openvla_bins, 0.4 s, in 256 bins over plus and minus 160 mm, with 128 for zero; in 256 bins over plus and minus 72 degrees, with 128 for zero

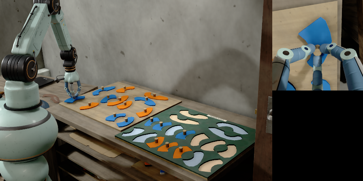R -362 28 2150, 6 93 36, -10 -35 93, 12, tips 0 -14 146, 11 6 146, -13 7 146. Base. Camera 817, -6 -93 -36

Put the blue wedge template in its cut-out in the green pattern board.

158 115 81 128 128 128 0 128 128 128 127 128 128 129 128 127 128 128 128
